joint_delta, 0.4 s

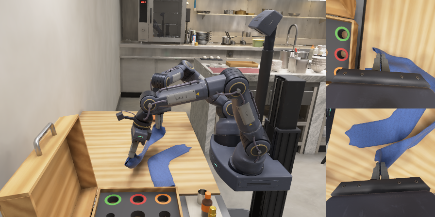R joints -6 50 53 75 -50 90 -65, 472 28 969, 1 0 -100, 80 60 1, 3. L joints -1 29 -8 73 -16 60 2, 593 306 970, 29 -1 -96, 7 -100 3, 2. Torso joints 425. Base. Camera 556 1242 1485, -8 -94 -33, -100 7 3

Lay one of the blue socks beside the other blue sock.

R542473531655502437546497 L483427468662470476569498 B500500500
